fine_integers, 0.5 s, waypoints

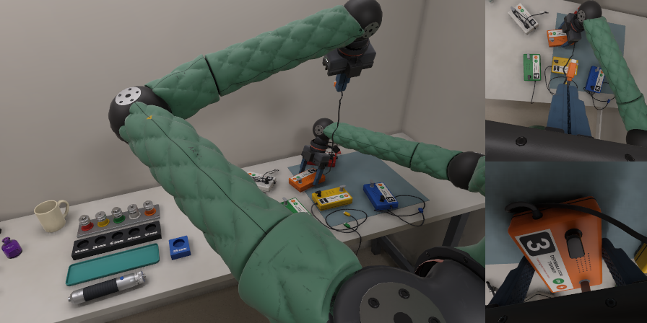R 965 -88 26, -9 33 -94, -97 -25 0, 79. L 704 -49 509, 45 -11 -89, -11 -99 7, 1. Camera -66 406 845, 82 -18 -54, -26 -96 -8
96509,-8837,2553,-22975,17723,4126,7944,70380,-4908,50857,29621,-1381,7177,89

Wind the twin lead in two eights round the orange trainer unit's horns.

95037,-6180,10582,-21864,19337,3657,6846,69682,-2052,57685,29616,-1387,7191,26
